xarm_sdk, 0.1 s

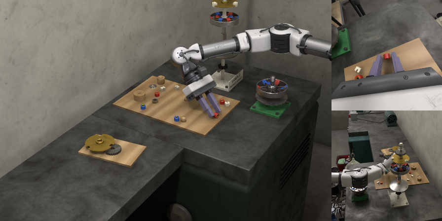R 751 37 890, -61 35 -71, 49 87 0, 27. Base. Camera 464 1569 1856, 25 -82 -52, -96 -27 -3
arm.set_servo_cartesian([751.3, 36.8, 889.8, 179.8, -44.9, 150.8])
arm.set_gripper_position(209)
base.move(0.0, 0.0, 0.0)

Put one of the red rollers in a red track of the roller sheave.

arm.set_servo_cartesian([751.0, 36.9, 899.0, 182.7, -43.2, 146.3])
